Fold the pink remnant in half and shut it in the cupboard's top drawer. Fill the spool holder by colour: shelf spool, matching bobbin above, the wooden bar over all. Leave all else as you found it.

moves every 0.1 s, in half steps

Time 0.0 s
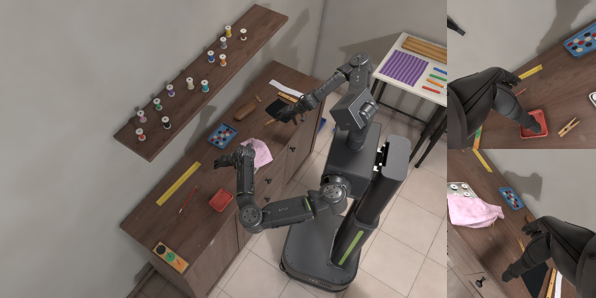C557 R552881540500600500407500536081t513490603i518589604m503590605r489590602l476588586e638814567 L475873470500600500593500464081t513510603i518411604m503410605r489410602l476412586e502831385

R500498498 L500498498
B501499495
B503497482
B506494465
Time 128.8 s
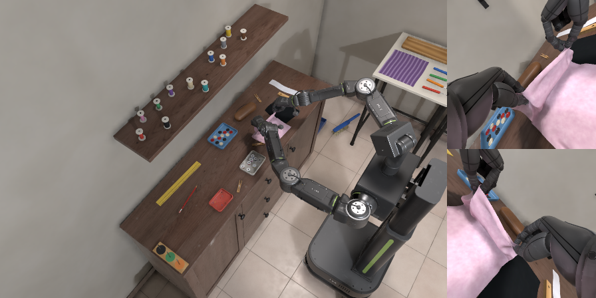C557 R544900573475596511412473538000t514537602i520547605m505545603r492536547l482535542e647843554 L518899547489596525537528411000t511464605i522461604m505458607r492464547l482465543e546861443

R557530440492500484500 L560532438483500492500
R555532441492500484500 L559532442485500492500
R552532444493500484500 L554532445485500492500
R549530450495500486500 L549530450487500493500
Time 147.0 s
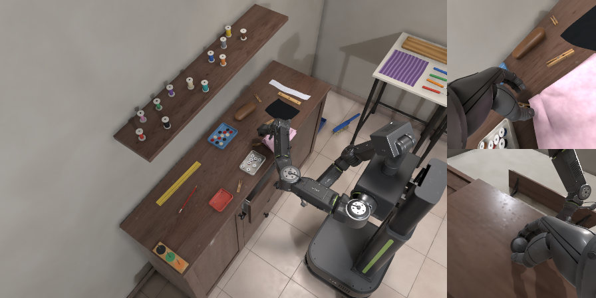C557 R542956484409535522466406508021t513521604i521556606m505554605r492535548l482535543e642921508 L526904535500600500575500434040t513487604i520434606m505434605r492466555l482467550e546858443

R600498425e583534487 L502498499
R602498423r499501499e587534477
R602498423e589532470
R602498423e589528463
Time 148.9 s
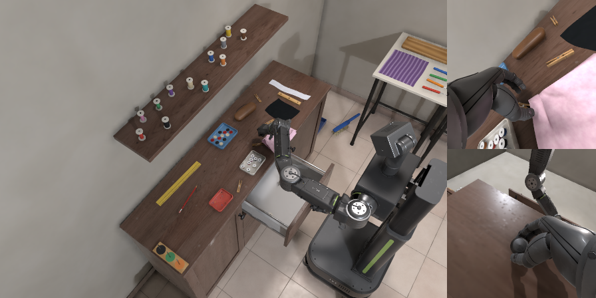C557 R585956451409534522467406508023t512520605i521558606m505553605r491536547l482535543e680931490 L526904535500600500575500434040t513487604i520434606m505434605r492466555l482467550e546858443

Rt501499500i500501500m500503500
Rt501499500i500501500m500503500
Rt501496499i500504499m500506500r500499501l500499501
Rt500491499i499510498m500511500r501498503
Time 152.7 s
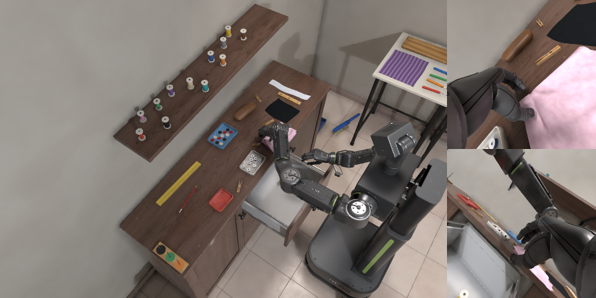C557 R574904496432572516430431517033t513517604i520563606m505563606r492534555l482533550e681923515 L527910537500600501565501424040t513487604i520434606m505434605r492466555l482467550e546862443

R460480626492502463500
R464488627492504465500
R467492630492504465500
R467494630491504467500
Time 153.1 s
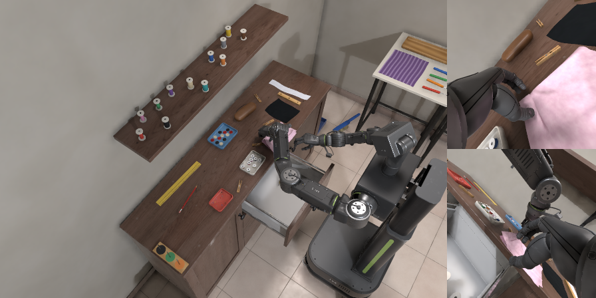C557 R568903518449585513417448521036t512515605i520564605m505563605r492534555l482533550e673912532 L527910537500600501565501424040t513487604i520434606m505434605r492466555l482467550e546862443

R469494630491506467500
R469494630491506467500
R470496628492504465500
R467498630492504465500
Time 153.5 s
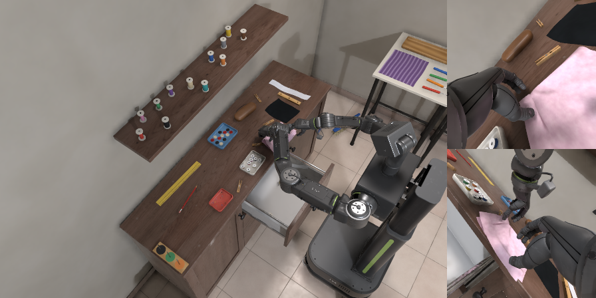C557 R563904540468594509409466526036t512515605i520564605m505563605r492534555l482533550e667901543 L527910537500600501565501424040t513487604i520434606m505434605r492466555l482467550e546862443

R462502625490504465500
R451514612490504463500e419442522
R439526593491502461500e404434516
R437532565492502463500e402440506
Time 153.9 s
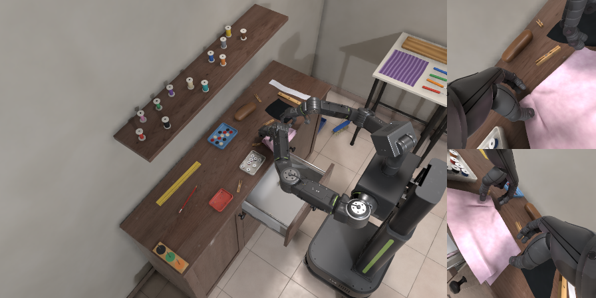C557 R555907559490599503405489528036t512515605i520564605m505563605r492534555l482533550e655891548 L527910537500600501565501424040t513487604i520434606m505434605r492466555l482467550e546862443

R443532540493502470500e412450498
R465522518e442470494
R482510506
hold
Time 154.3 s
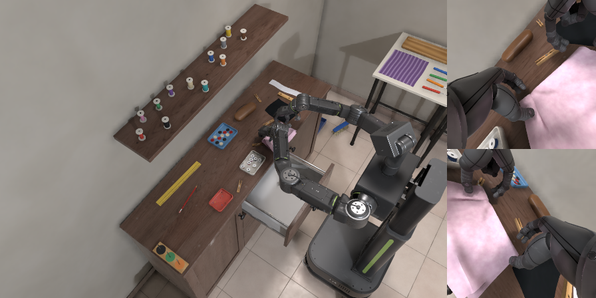C557 R550910563500600499404500529036t512515605i520564605m505563605r492534555l482533550e644884548 L527910537500600501565501424040t513487604i520434606m505434605r492466555l482467550e546862443

R499502496502500499500
hold
R501500496
hold
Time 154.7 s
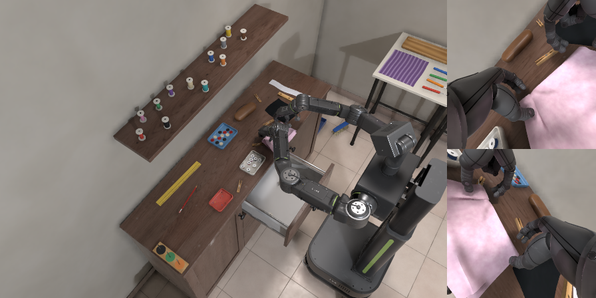C557 R550910563501600500404501529036t512515605i520564605m505563605r492534555l482533550e644884547 L527910537500600501565501424040t513487604i520434606m505434605r492466555l482467550e546862443

R499508496 L501508496498500500500
R496524491499500496500 L497524497495500497500
R496536491497500493500 L495536497493500494500
R498538491 L497540497
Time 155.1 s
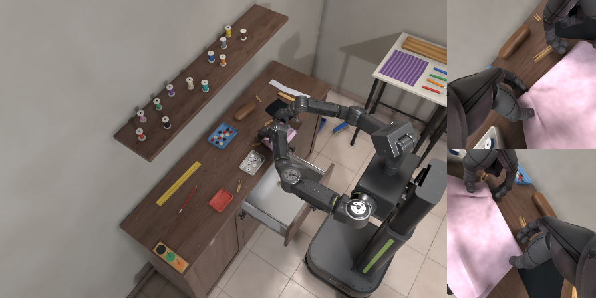C557 R549915562503600499404503529036t512515605i520564605m505563605r492534555l482533550e643885547 L526914537502600498565497424040t513487604i520434606m505434605r492466555l482467550e547864444

R499530496 L499530496497500497500
L501516496
hold
hold
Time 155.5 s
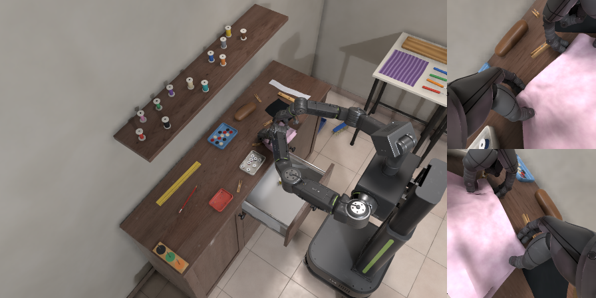C557 R549917562503600499404503529036t512515605i520564605m505563605r492534555l482533550e643886546 L526917537503600497565496424040t513487604i520434605m505434605r492466555l482467550e548865445

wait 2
Rt500504499i500499500m500499500
Rt501511498i499496500m500496499r500500499l500500499 L500504498
Rt501517496i499493499m500493498r500500497l501500498
Rt501517496i499491499m500492498
Rt500494501i500499500m500501501r500500501l500500501
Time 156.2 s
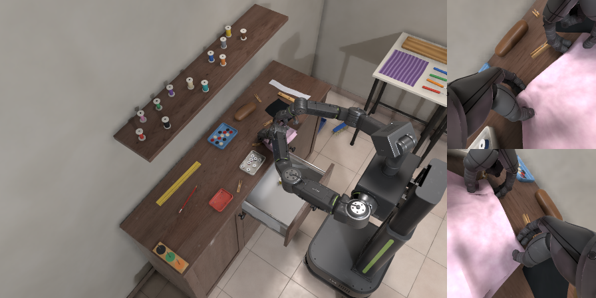C557 R549917562503600499404503529015t513530602i519558605m505557603r492534553l482533549e643887546 L526917537503600497565496424040t513487604i520435605m505434605r492466555l482467550e548866445

Rt499491503m500503502 Lt500498500i500501500
Ri501502501m500502502 Lt500492500i500503500m500503500r500500499
Lt501486498i499506499m500506499r500500497l500500498
Rt500498500 Lt501481496i499510499m500509498l501500498
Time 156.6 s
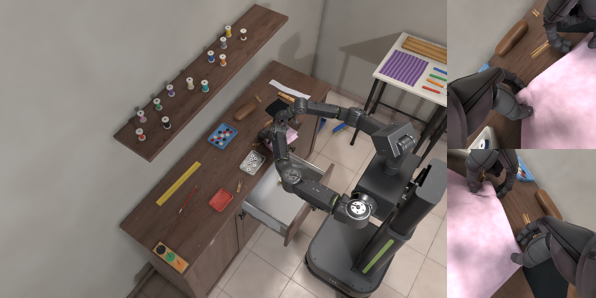C557 R549917562503600499404503529024t512521604i520558605m505558605r492534555l482533550e643887546 L526917537502600497565496424032t513481604i520435605m505437605r492466554l482467550e548866445

Rt500501500i500500501 Lt501487497
Rt501506499i500499500m500498499l501500499 Lt501490497i499509499m500506499r500500498l501499498
Rt501512498i500496499m500496499r500500498l501500498 Lt500493498i500508498m500506499r500500498
Rt501516495i499493498m500493497 Lt500494499i500507499r500500498l500500498
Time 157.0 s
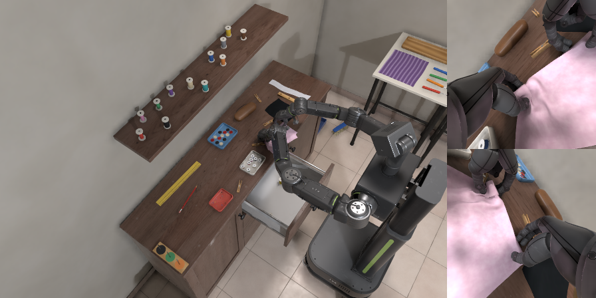C557 R549917562503600499404503529018t513526604i520557605m505556605r492534555l482533550e643887546 L526918537503600497565496424008t514466601i519446604m505446603r492466551l483467547e548866445

Rt501515495i499492498m500493498r500500497l501500498 Lr500500498l500500498
Rt501511496i499493498m500494498l501500498 Lt500501501i500501501m500501501r500500498
Rr500500498 Lt500498500i500503500m500503501r500500498l500500498
Ri500497500m500497500r500500498l500500498 Lt500499500r500499498l500499498
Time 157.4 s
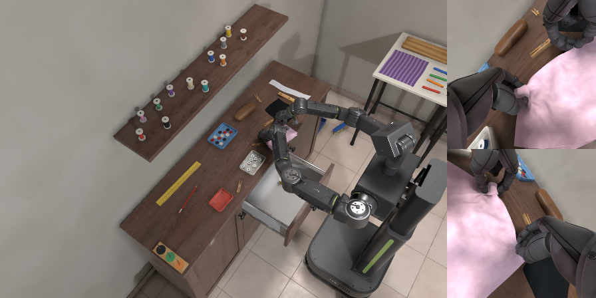C557 R549918562504600499404504529000t514539600i519550603m505549602r492534552l483533547e643887546 L526918537503600497565496424003t514464601i519449604m505449603r492466549l482467545e548866445

Ri500496500r500500498l500500498 Lt500494498i500505499m500504499
Rt500504499m500497499r500500498 Lt500493498i499505499m500505499
Rt500505499i500495499m500497499r500500498l500500498 Li499505499r499499499l500499499
Rm500497499r500500498 Lt501493498i499505499
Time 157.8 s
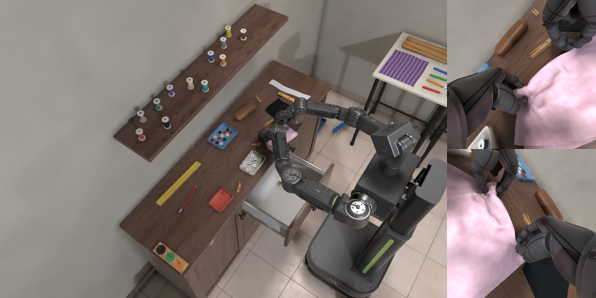C557 R549917562503600499404504529000t514540600i519549604m505548603r492533550l482533545e643887546 L526918537503600497565496424000t513463601i519451604m505451604r492465548l482466543e548866445

Rt500506498i499495498m500496499r500501498l500501498 Lt501492497i499506498m499505498
Ri499494498 Lt501491497i499507498r500499499
Rt500506498 Lm499506498
Rr500501499l500501499
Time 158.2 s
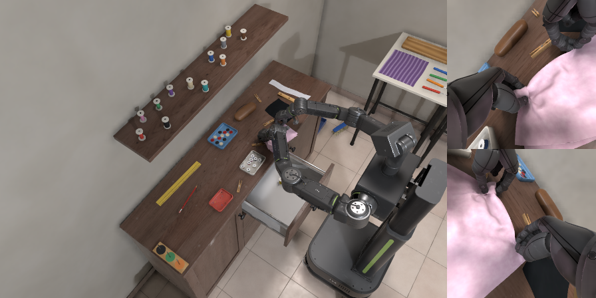C557 R549917562503600499404504529000t514540601i520549604m506547603r492534548l482534543e643887546 L526918537503600497565496424000t513463602i519451605m505452604r491464547l482465543e548866445

Rt500507497m499496498
Ri499494498m499495498 Lt501490496i499508497m500506497
Rr499501499l500501500
hold
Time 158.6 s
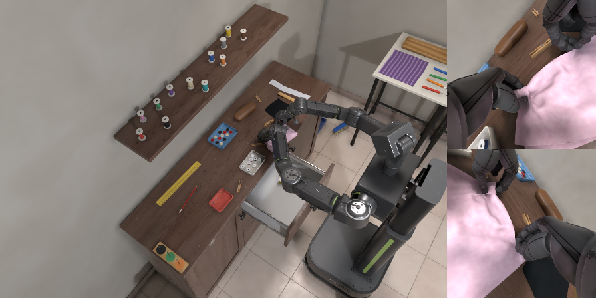C557 R549917562503600499404504529000t514540601i520549604m505546603r492535547l482535543e643887546 L526918537503600497565496424000t513463602i519451605m505452604r492464547l482465543e548866445

hold
R506474493e500484508 L505476495
R509446488e506464520 L511448490
R511418480i499493498e508442529 L515420481502502500500e478456478
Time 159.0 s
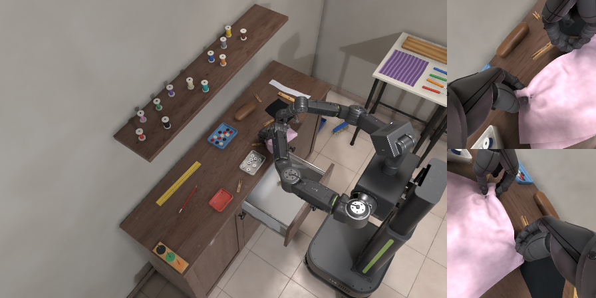C557 R549913561503600499404504529000t514540601i520549604m505546603r491536547l482535543e643884547 L527913537503600497565496424000t513463602i519452605m505452604r492464547l482465543e547864444

R512406468e508432529 L516406467502504500500
R507406444500500502500t500507497e504420528 L512408439502508500500
R500412420501498502500e497416522 L506412413502512500500
R498420403t500508497e490418514 L502420394501514502500
